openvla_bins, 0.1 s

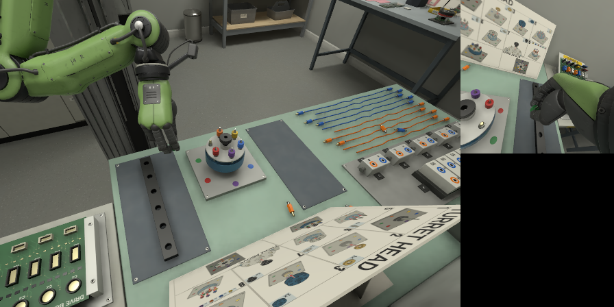R -131 -24 511, 5 67 74, 2 74 -67, 7, tips 16 35 124, 25 57 126, 7 58 125, -10 43 56. Base. Camera 1365, 5 -67 -74

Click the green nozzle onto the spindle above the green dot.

128 128 128 128 128 128 0 128 128 128 128 128 128 128 128 128 128 128 128 128 128 138
